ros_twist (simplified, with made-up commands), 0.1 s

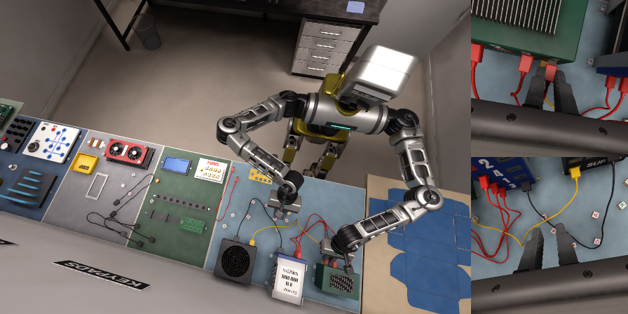R 494 -170 1051, 44 -1 -90, -1 -100 0, 19. L 607 63 947, 44 0 -90, 0 -100 0, 14. Base. Camera 598 -275 1935, -32 -12 -94, -23 97 -5

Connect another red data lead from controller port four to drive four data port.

right_twist: {linear: {x: 0.004, y: 0.003, z: -0.001}, angular: {x: 0.00, y: 0.00, z: 0.00}}
right_gripper: {position: 0.019}
left_twist: {linear: {x: 0.041, y: 0.001, z: -0.003}, angular: {x: 0.00, y: -0.08, z: 0.00}}
left_gripper: {position: 0.000}
cmd_vel: {linear: {x: -0.003, y: 0.001}, angular: {z: 0.00}}
